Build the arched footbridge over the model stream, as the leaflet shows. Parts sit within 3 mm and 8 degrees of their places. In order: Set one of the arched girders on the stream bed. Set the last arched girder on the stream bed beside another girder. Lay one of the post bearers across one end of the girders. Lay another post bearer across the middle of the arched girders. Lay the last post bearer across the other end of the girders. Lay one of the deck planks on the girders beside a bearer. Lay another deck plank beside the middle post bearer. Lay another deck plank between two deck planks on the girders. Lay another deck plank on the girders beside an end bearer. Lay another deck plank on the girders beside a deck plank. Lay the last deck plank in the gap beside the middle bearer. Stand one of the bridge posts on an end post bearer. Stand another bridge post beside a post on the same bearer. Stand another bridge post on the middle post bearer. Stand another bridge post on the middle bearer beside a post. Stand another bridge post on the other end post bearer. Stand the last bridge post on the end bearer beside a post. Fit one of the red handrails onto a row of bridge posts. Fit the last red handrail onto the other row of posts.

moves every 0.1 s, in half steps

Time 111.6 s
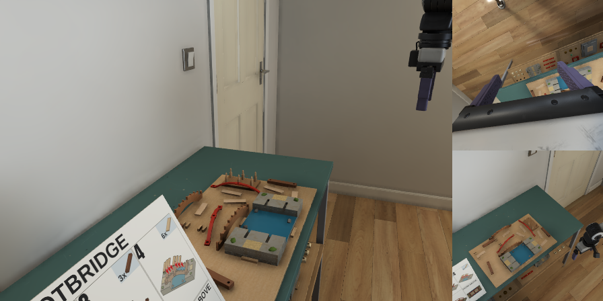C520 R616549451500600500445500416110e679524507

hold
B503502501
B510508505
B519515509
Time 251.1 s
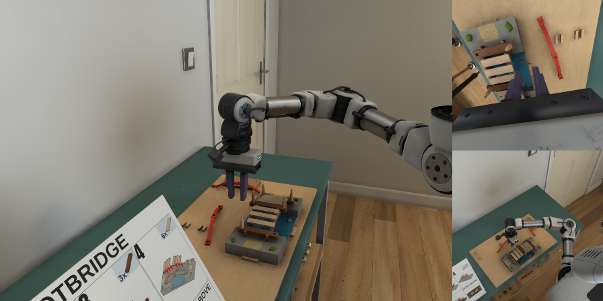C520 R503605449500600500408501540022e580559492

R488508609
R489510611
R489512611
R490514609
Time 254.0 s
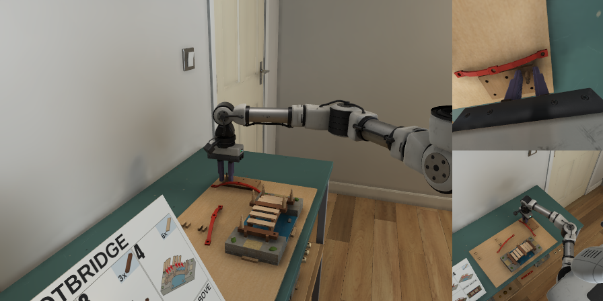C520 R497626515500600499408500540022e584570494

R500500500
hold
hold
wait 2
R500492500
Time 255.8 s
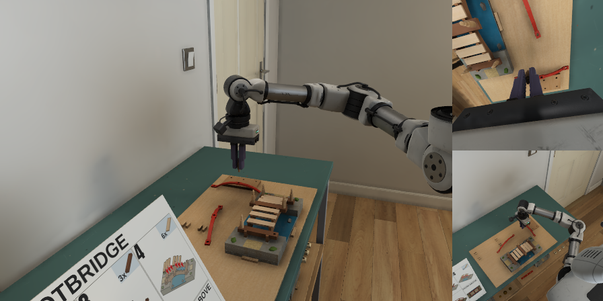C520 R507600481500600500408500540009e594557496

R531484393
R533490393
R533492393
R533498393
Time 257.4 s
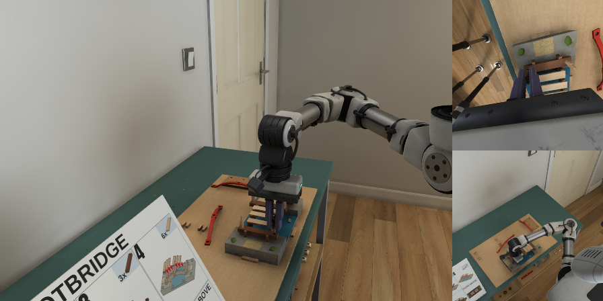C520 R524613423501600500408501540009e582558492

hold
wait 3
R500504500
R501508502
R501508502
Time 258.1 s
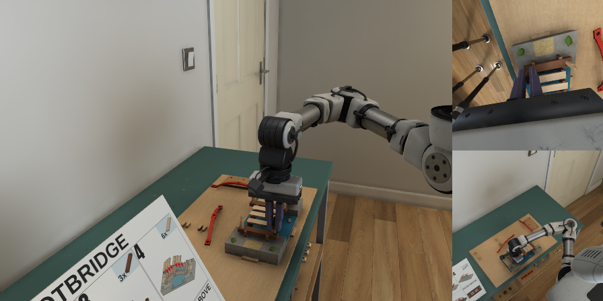C520 R524614424501600500408501540009e582558492

R500508500
hold
R500502500
hold
hold
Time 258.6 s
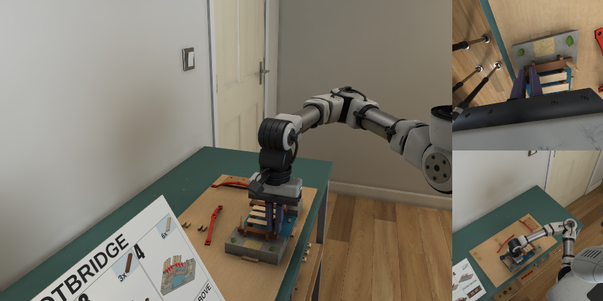C520 R524615424501600500408501540009e582559492

R500504500
R500508500
R500508500
R500506500
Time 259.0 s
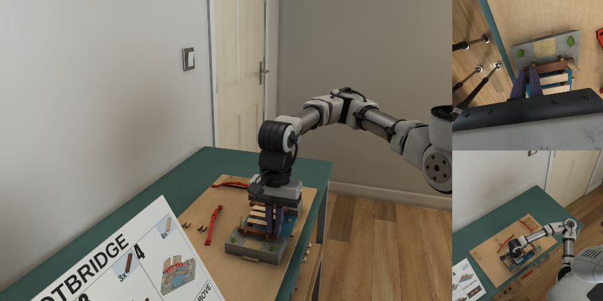C520 R524616424501600500408501540009e582559492

hold
hold
hold
R500500500502500499510
hold
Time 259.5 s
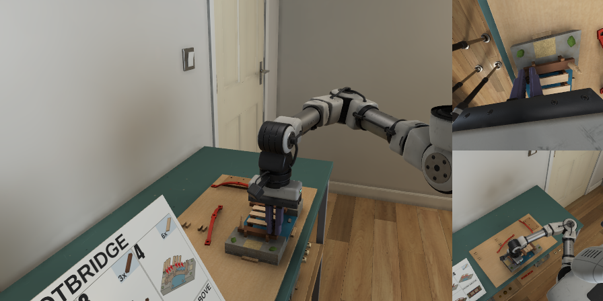C520 R524616423501600501408501540009e582559492

hold
hold
R500494500
R500486500
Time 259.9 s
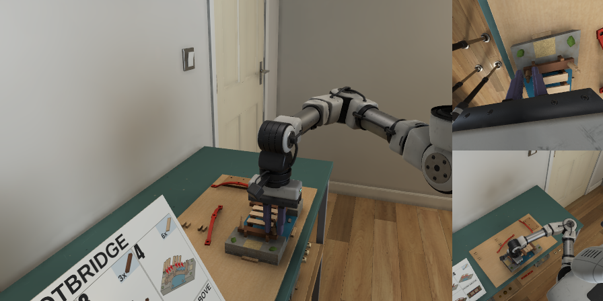C520 R524616423501600501408501540019e582559492

R500472500
R500454500
R497452503500498500506
R494462507
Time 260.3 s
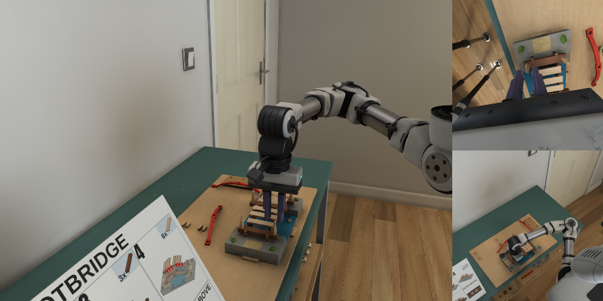C520 R524607424501600501408501539019e582555492

R482478514500498500500
R466490527500494500500
R447500544500490500500
R432508559500486500500
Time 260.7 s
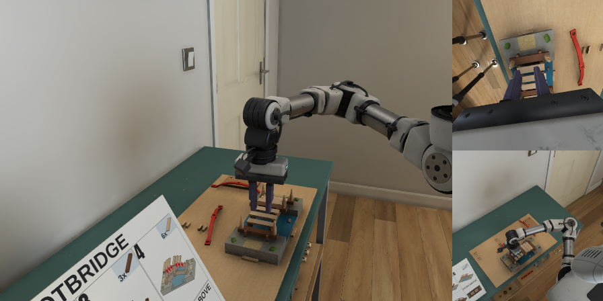C520 R515605431501600500406501534025e581554491

R422514566500486500500
R418518568500484500500
R419524569500484500500
R421530569501484502500
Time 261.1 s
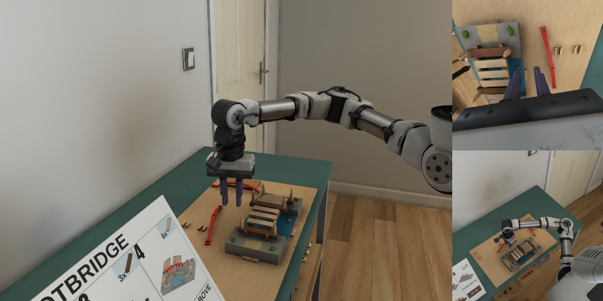C520 R498609446502600500403502523025e577558490

R429534558501486502500
R443538546501490502500
R465536530501494502500
R484526513
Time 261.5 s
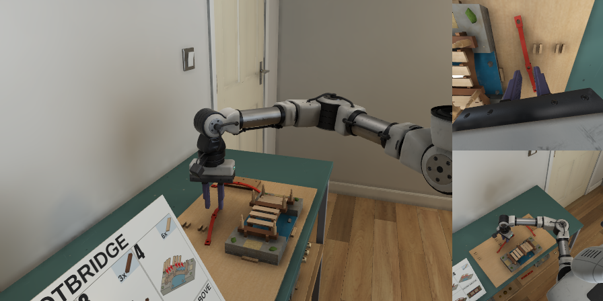C520 R488617455501600500401501517025e571562488

R494516502
hold
R500504500
hold
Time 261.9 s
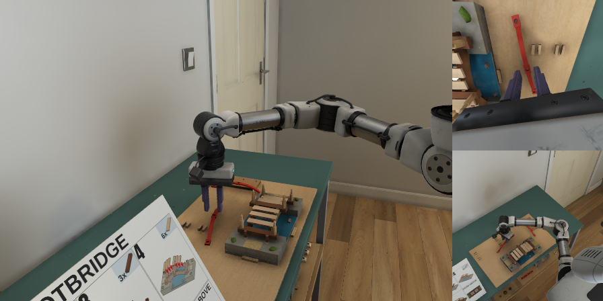C520 R488618455501600500401501517025e571563488

hold
hold
R500506500
R501512502
R503520501
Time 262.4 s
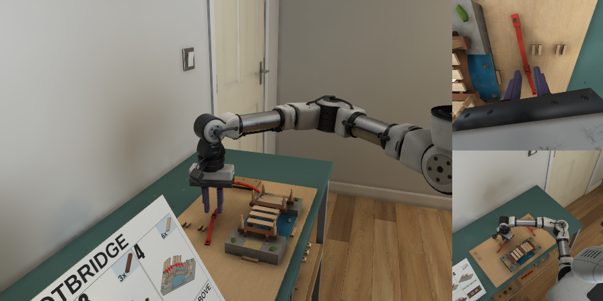C520 R488620455500600500401500517025e571564488

R502524499
R500522500
R498514501
R500508500
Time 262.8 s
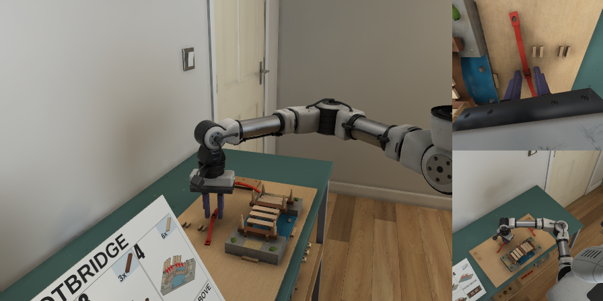C520 R488624455501600500401501517025e571566488

Re500510500
R500502500
hold
hold
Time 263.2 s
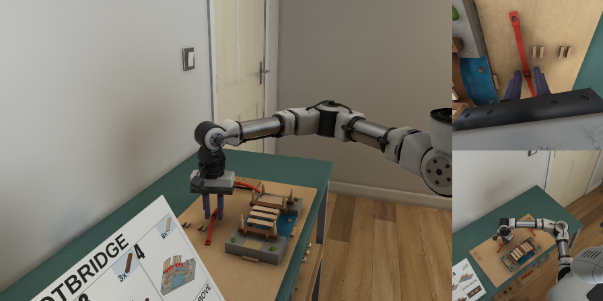C520 R488624455501600500401500517025e571568488

R500500500500500500484
hold
hold
hold
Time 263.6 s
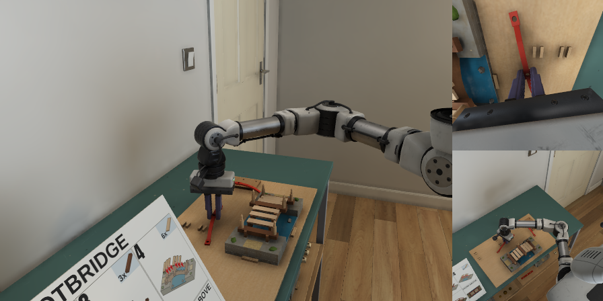C520 R488624455501600500401501517013e571568488

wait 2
R500498500500500500496
R500488500
R502474499
R513450499500502500500
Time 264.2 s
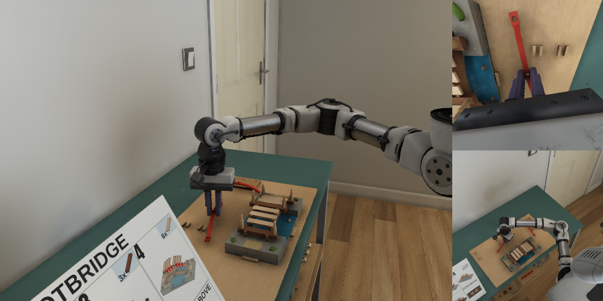C520 R488621455500600500401500517013e571566488

R528432499499506498500
R549420497499514498500
R569422494500518500500
R584434493500522500500
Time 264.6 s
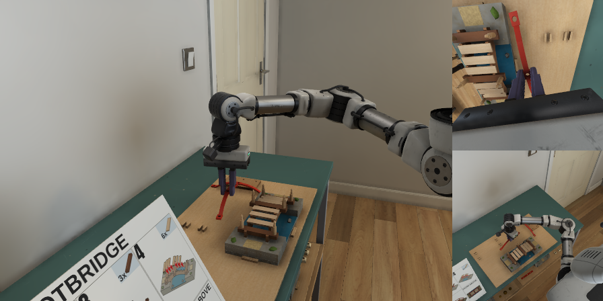C520 R500604454500600500404500527013e579558491

R586452494499522498500
R572476495499518498500
R552498495499514498500
R529512496
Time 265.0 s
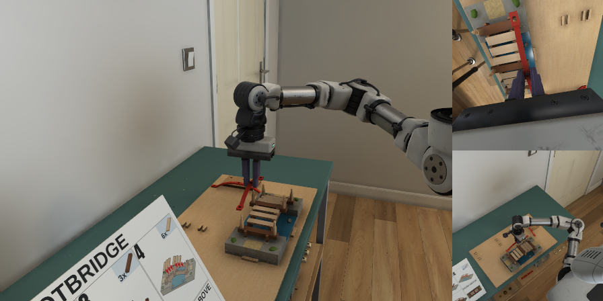C520 R514600453501600500408501539013e592554494

R510516498
R502512499
hold
hold
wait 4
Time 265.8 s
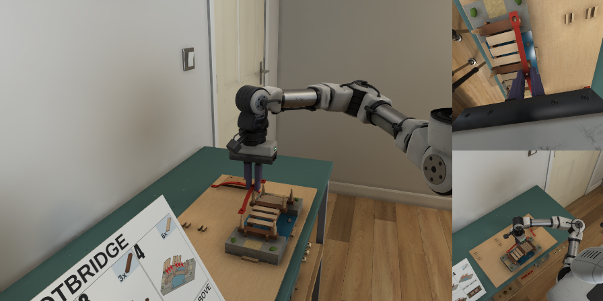C520 R514602452501600500408501539013e593555495

R501504502501502502500
R501510502
R500512500
R500514500
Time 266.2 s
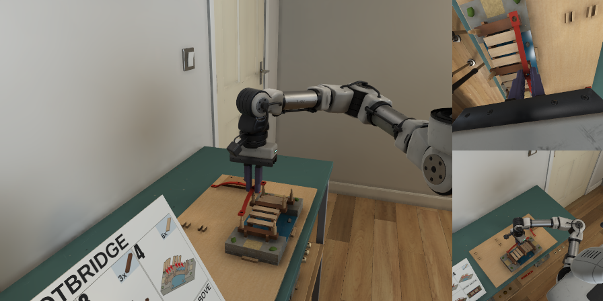C520 R514604453500600500408500540013e593556495

R500514500
R500512500
R500510500
R500510500
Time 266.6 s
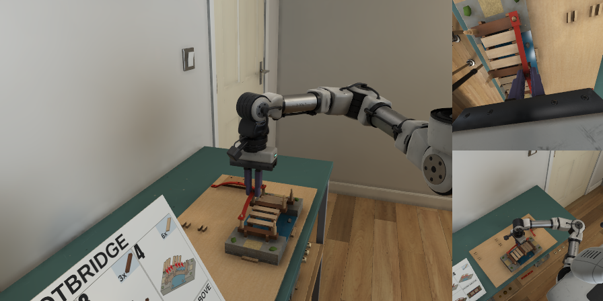C520 R514607453500600500408500540013e593557495

hold
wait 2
R500500500500500500510
R500500500500500500509
hold
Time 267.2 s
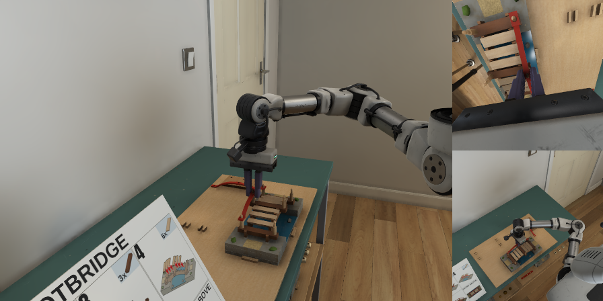C520 R514607453500600500408500540014e593557495

hold
hold
hold
R500496500
R500486500
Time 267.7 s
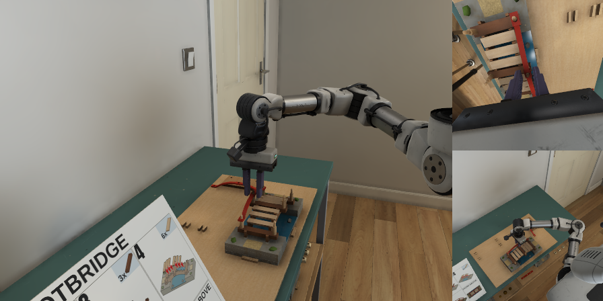C520 R514607453500600500408500540022e593557495

R500474500
R500462500
R499464503500502500503
R499478509500508500500
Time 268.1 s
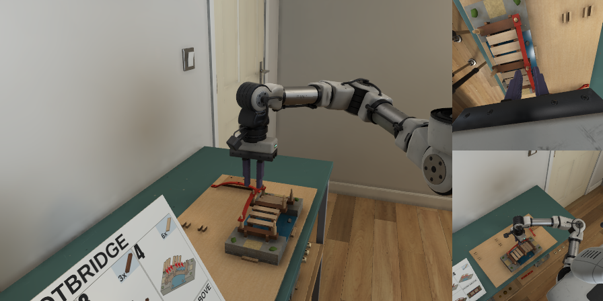C520 R514600453500600500409500541022e593554495

R497492519500516500500
R495502530500524500500
R494508537500532500500
R492510543500536500500
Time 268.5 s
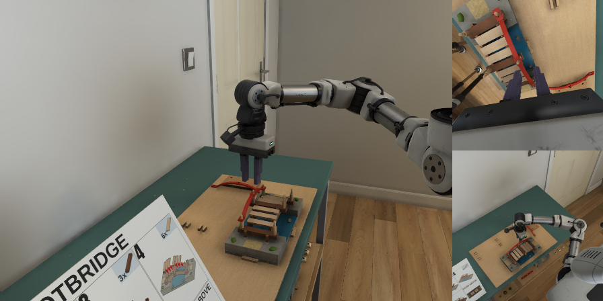C520 R513600460500600500418500558025e595553495

R493510544500538500500
R493512544500540500500
R493512544500540500500
R493514544500538500500
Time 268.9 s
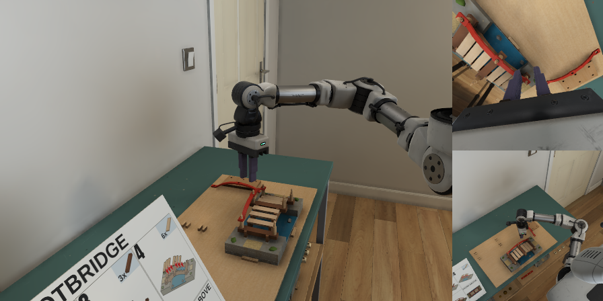C520 R512603469501600500439501579025e597553495

R493514544500538500500
R493514544500538500500
R493514544502538499500
R493516544503540501500
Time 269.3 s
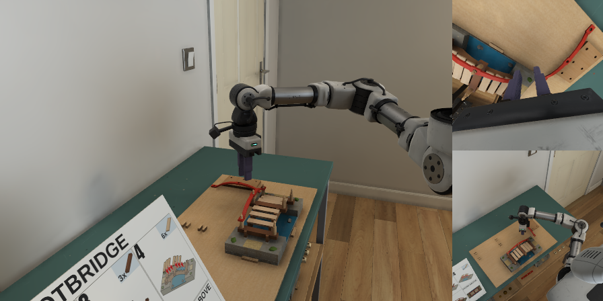C520 R510606479501600500463500593025e598554496

R493516544501538502500
R493516544500538500500
R493516544500538500500
R493516544500538500500
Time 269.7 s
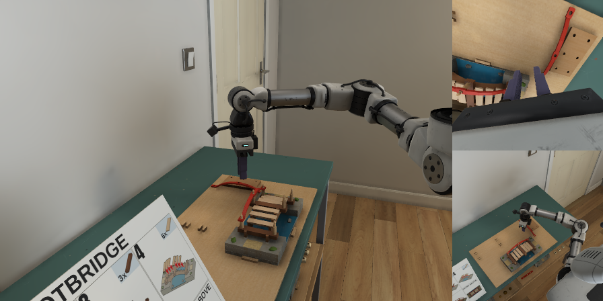C520 R509609488500600500491500600025e598555496

R493518544500538500500
R492518543500540500500
R493520544500540500500
R493520544501538502500
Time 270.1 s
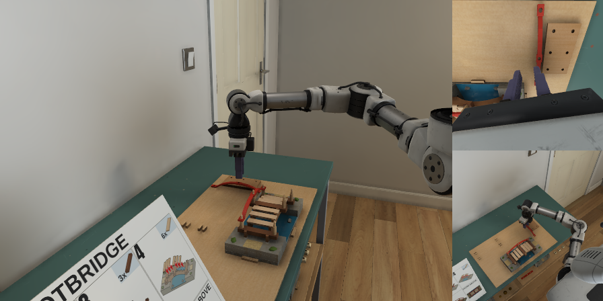C520 R507613498500600499521501598025e597557496

R494518537503532501500
R495518530502526499500
R496516521500518500500
R498514510500510500500
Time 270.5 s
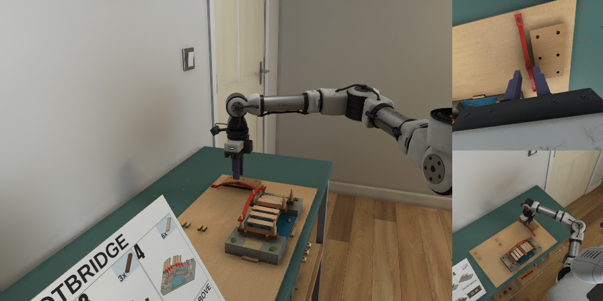C520 R506617504500600499537501593025e596558496

R499512503
hold
R500504500
hold
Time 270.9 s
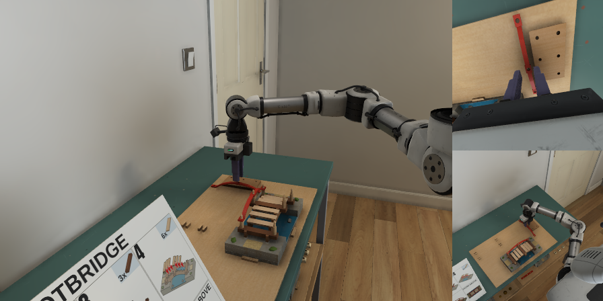C520 R506618504500600500538500592025e596559496

hold
hold
R501504502
R501512502
R503520501
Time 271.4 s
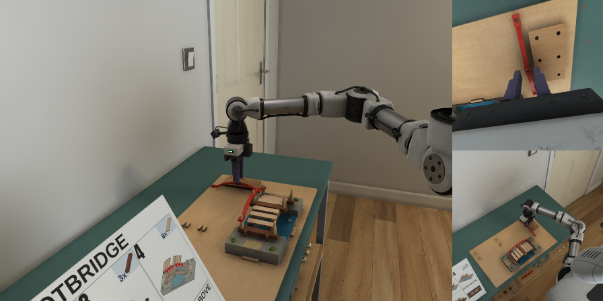C520 R506620504500600500538500593025e596560496

R503524501
R500520500
R500516500
hold
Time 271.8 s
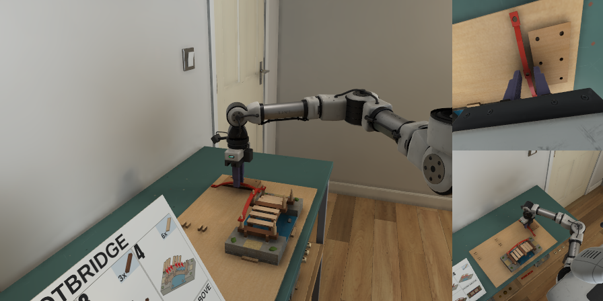C520 R506624504500600500538500592025e596562496

R500504500
R500502500500500500484
hold
R500500500
